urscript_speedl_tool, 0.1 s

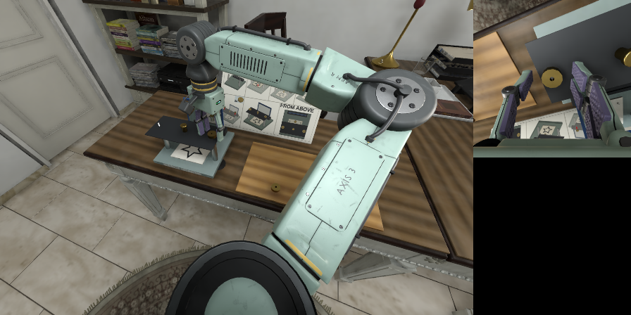R -79 367 427, 1 100 0, -80 1 60, 58. Base. Camera 518, 0 75 66, 100 0 0

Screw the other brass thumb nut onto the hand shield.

speedl(in_tool([0.000, 0.000, -0.030, 0.00, 0.00, 0.00]), a=5)
rq_move(131)
set_base([0.000, 0.000, 0.00])
